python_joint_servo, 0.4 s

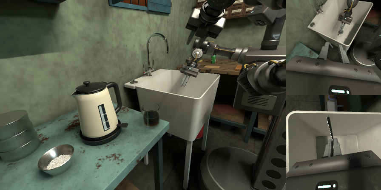R joints 100 7 -78 114 -69 -6 -81, 431 108 339, 16 56 -81, 96 11 26, 5. L joints 43 122 13 126 -45 55 -87, 300 344 612, 53 -54 -66, -85 -36 -39, 30. Torso joints 524. Camera 97 929 651, 59 -70 -40, -78 -62 -8
right.servo_j([1.748, 0.122, -1.354, 1.998, -1.202, -0.102, -1.418])
right.gripper.move(0.005)
left.servo_j([0.751, 2.122, 0.222, 2.201, -0.794, 0.962, -1.514])
left.gripper.move(0.030)
torso.move(0.524)

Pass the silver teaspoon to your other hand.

right.servo_j([1.888, 0.149, -1.191, 2.116, -1.208, -0.007, -1.271])
right.gripper.move(0.004)
left.servo_j([0.558, 2.208, 0.445, 2.184, -0.580, 0.998, -1.310])
